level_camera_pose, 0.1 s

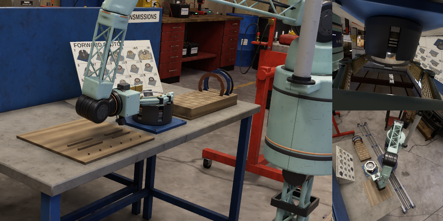R -10 422 1771, 58 -1 81, -81 0 58, 138. Camera 535, 2 27 96, 100 -8 0
R497606693558499581419500558138

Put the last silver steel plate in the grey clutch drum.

R497607693558500581419500558129
